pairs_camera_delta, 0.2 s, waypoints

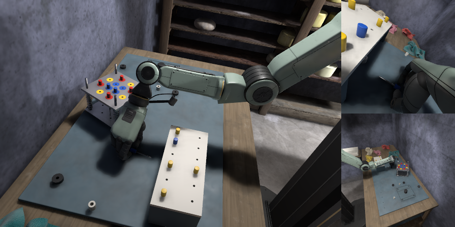R -130 125 749, -11 75 66, -43 56 -71, 11, tips 22 35 129, 24 77 131, 8 53 87, -13 49 77. Base. Camera 1493, 12 -75 -66

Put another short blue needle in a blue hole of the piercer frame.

position x=+0 y=+0 z=+0 grip=-1 thumb thumb_x=+0 thumb_y=+0 thumb_z=+0 index index_x=+0 index_y=+0 index_z=+0 middle middle_x=-1 middle_y=+0 middle_z=+2 ring ring_x=+0 ring_y=+0 ring_z=+2 | base forward=+0 left=+0 turn_left=+0.0
